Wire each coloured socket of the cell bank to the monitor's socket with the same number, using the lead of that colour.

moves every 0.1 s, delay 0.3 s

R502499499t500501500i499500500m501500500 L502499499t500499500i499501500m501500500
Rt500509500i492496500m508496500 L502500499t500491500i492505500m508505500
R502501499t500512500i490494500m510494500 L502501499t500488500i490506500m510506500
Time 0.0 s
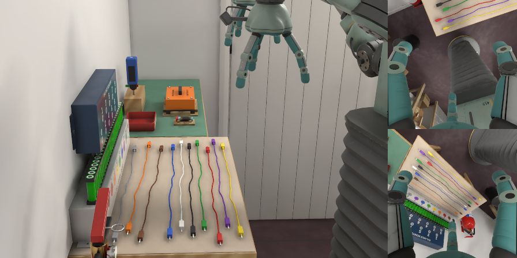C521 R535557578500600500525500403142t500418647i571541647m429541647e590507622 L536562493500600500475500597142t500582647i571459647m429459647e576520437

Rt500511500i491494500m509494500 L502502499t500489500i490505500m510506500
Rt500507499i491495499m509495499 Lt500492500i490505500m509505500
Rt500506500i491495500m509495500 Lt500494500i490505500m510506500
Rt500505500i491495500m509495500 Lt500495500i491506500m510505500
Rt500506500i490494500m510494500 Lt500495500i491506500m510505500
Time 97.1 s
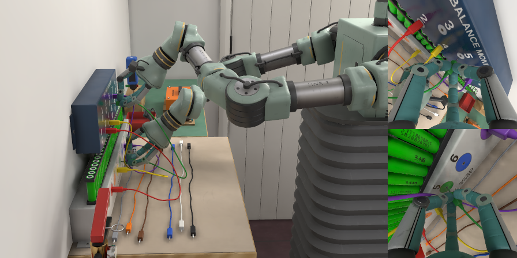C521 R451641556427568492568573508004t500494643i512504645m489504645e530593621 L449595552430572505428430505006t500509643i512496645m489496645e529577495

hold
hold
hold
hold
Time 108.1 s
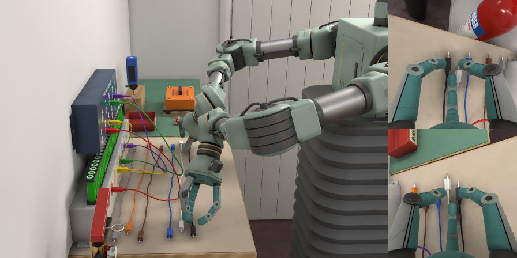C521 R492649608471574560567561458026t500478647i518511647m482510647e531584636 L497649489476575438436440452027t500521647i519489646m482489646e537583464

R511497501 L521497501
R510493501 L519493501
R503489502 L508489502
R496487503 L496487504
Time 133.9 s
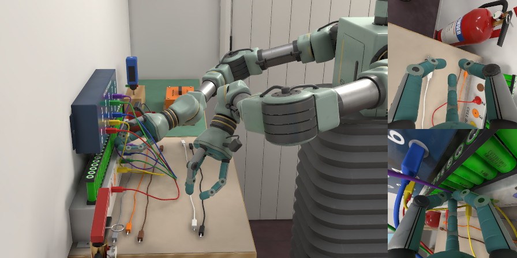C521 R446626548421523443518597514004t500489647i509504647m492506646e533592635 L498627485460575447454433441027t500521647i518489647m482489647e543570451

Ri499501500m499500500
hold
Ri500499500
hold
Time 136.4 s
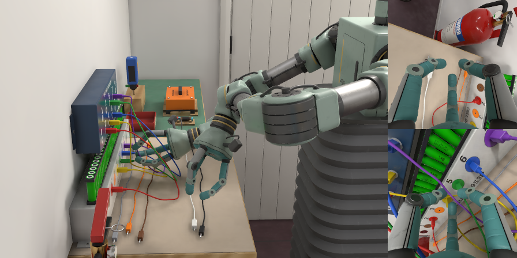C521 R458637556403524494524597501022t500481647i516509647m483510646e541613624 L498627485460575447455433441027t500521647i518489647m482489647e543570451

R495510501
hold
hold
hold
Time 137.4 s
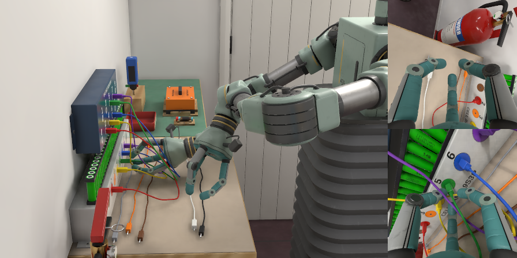C521 R456643556403524496524597501016t500484647i513508647m485508647e541615621 L498627485460575447455433441027t500521647i518489647m482489647e543570451

Rt500502499i498499499m501499499
Rt500506497i492496496m507496497
Rt500501499i499500499m502499500
R500498501t500501500i498499499m500501500
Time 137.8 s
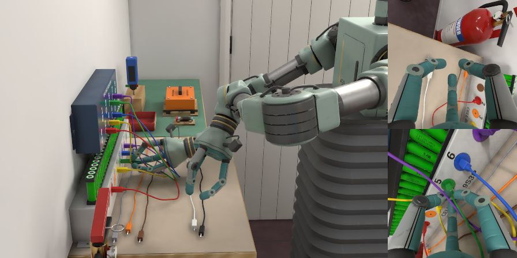C521 R456643556403524496524597501007t500489647i509505647m489506647e541615621 L498627485460575447455433441027t500521647i518489647m482489647e543570450

R498498501t500506497i492495495m505497497
R495498501t500510495i486491492m511494493
R493498501t500508496i489493494m508495495
R491498502t500504498i494495497m503498498
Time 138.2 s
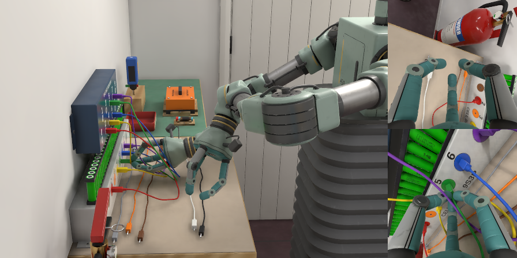C521 R455643556403524496524597501004t500490646i508505646m492505646e541615621 L498627485460575447455433441027t500521647i518489647m482489647e543570450

R489498503
R487498503
R485498503
R485498503i494494496m504497498
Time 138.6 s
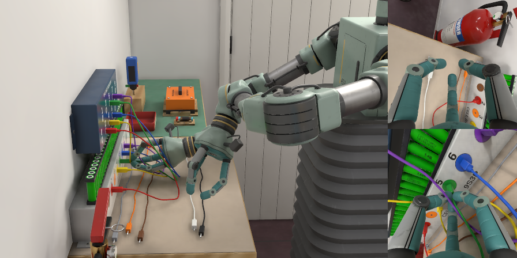C521 R454642556403524496524597501002t500491645i507506646m493505645e540614621 L499627485459575447455433441027t500521647i518489647m482489647e543570451

Rt500504499i492493495m505496497
Rt500504499i491492495m506495497
Rt500505498i490491494m507494496
Rt500505498i489490493m508493496
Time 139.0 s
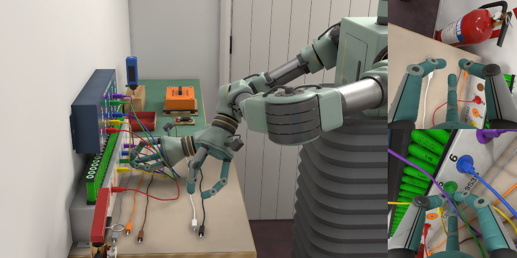C521 R454642556403524496524597501002t500493644i507507646m492506644e540614620 L499627485459575447455433441027t500521647i518489647m482489647e543571451

Rt500506498i488489492m509492495
R489500503m510492495
R495499502t500503499i492491494m506494497e496497499
R501499500t500495501i500497498m499498500e497499500
R502498500t500490502i507500500m494502502
Rt500490503i508501501m493503503
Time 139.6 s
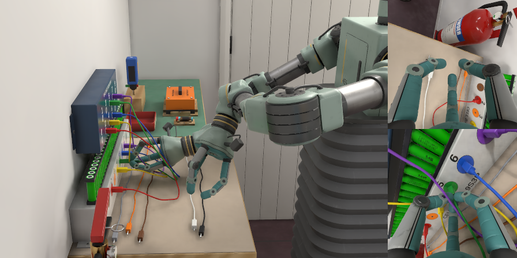C521 R454642556403524496524597501002t500494644i507508646m492507644e540614620 L499627485459575447455433441027t500521647i518489647m482489647e543571451

Rt500490503i507502501m493503502
Rt500491504i503502501m497501501
R503497500t500498501e494490498
Rt500501500e489482497
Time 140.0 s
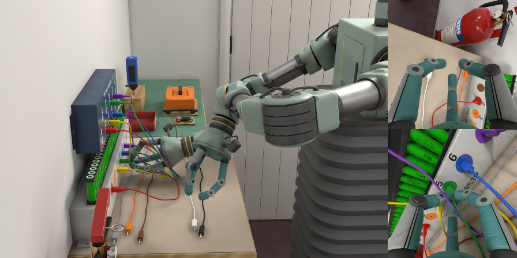C521 R453642556403525496525597501014t500485646i513507646m487508647e539614621 L498627485460575447454434441027t500521647i518489647m482489647e543570450

Ri499500500e484472496
Re482468494
Rt500501500e483468492
Re484468491
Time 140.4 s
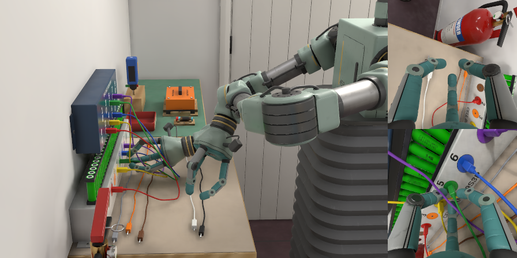C521 R454642556403524496524597501019t500482647i515509647m485508647e537609621 L499627485460575447455433441027t500521647i518489647m482489647e543570450

Re486469489
R503498501t500496500i504502500m496502500e488473489
R507497501e493483494
R511494501500500499500e496490499
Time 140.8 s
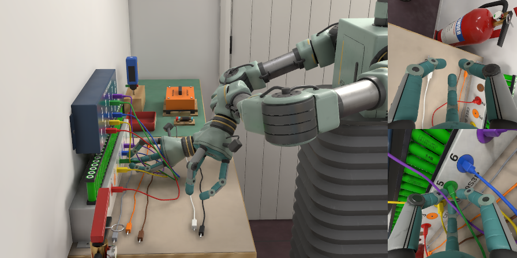C521 R454642556403524496524597501018t500483647i514509647m485508647e532599619 L498627485460575447455434441027t500521647i518489647m482489647e543570450

R514490502500500496500
R516484502501500492500
R520478502501500487500
R526471501501501483500
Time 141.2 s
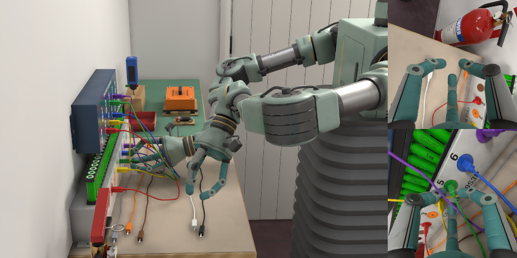C521 R456641556403525496525597501026t500479647i518511647m482510647e530594619 L498627485460575447454434441027t500521647i518489647m482489647e543570450

R531465503500501480500
R534463506500503478500
R533465514499508479500
R529470521498513481500e497469508
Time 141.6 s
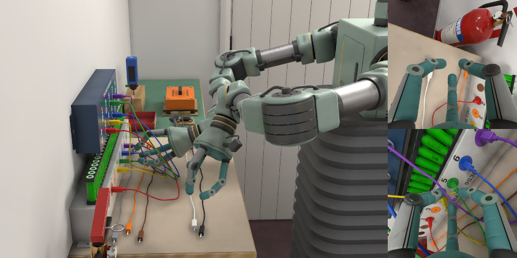C521 R462635556408539497539592502027t500479647i518511647m481510647e528586624 L498627485460575447454433441027t500521647i518489647m482489647e543570450

R523477528498518485500e498474506
R517484532498521488500e498476502
R513490533498523491500e499483502
R511494534498524493500e499485500
